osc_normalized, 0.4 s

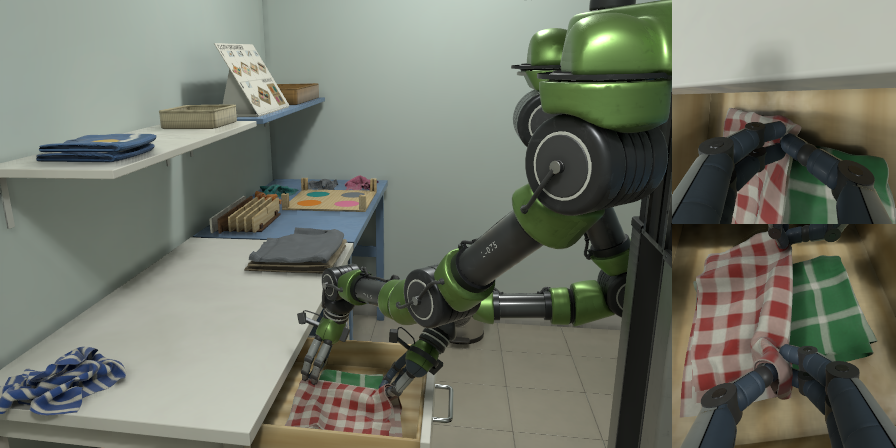R 380 -165 744, 61 -7 -79, 0 -100 8, 0, tips 0 -6 145, 12 4 147, -12 2 146. L 559 -185 748, 32 45 -83, -1 -88 -48, 0, tips 0 6 142, 12 -7 144, -12 -5 144. Base. Camera 234 963 1451, 21 -94 -28, -98 -21 -3

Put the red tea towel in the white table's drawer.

[0.001, -0.050, -0.018, 0.000, 0.000, 0.000, 1.00, 0.000, 0.000, 0.000, 0.000, 0.000, 0.000, 0.000, 0.000, 0.000, 0.001, -0.026, -0.022, 0.000, 0.000, 0.000, 1.00, 0.000, 0.000, 0.000, 0.000, 0.000, 0.000, 0.000, 0.000, 0.000, 0.000, 0.000, 0.000]
